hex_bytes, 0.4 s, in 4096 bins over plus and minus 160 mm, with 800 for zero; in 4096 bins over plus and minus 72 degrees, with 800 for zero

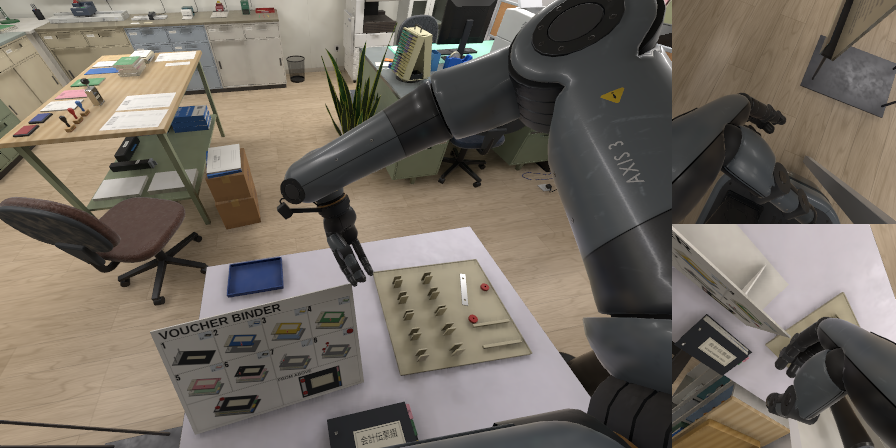R 42 468 279, 44 37 -81, 2 90 43, 30, tips 17 24 123, 26 70 125, 6 70 125, -15 70 121. L -301 940 -263, 1 72 69, 46 -62 64, 96, tips 17 13 122, 29 -106 123, 6 -107 125, -18 -107 121. Base. Head -8 48. Camera 1522, 0 74 67, 100 0 0

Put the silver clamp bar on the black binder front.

7FD7FF80A800800800AFC8008008008008008008008008008008008008047FE8018008008000008008008008008008008008008008008008007F68007F8800800
